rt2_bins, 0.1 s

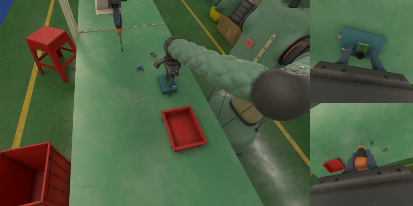R 817 -172 348, 1 -1 -100, -21 -98 0, 29. L 603 -50 47, 0 0 -100, -9 -100 0, 54. Camera 918 559 718, -22 -57 -79, -94 33 2

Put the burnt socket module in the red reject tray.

0 128 128 128 128 128 128 255 128 128 128 128 128 128 130
